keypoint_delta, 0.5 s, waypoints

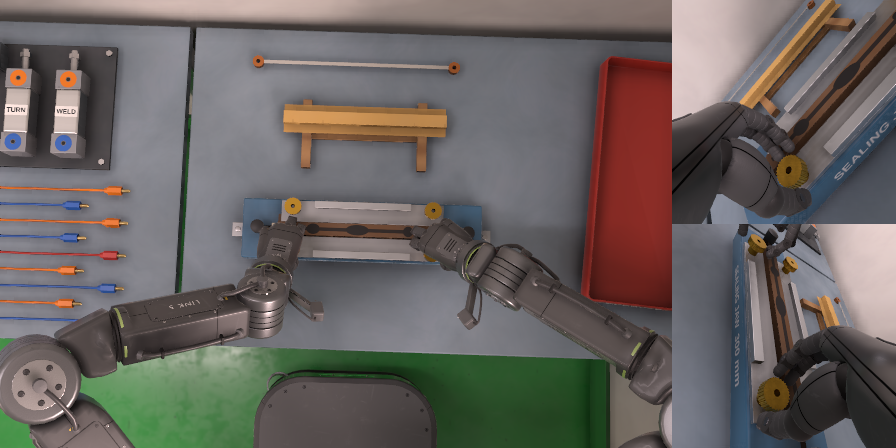R 153 1171 82, 2 100 0, -80 1 60, 35, tips 12 16 105, 20 63 106, 5 63 106, -8 34 56, -18 33 50. L -76 1169 86, -1 100 -1, -20 -1 -98, 35, tips 13 -15 105, 20 -63 106, 5 -63 105, -8 -34 55, -18 -33 50. Base. Camera 1240, 0 99 11, 100 0 0

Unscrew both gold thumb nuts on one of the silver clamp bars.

R502499499456500482534498516t500500500i500500500m500501500r500500500l500500500 L500500500460501525540500477t500500500i500500500m500499500r500500500l500500500 B500500500
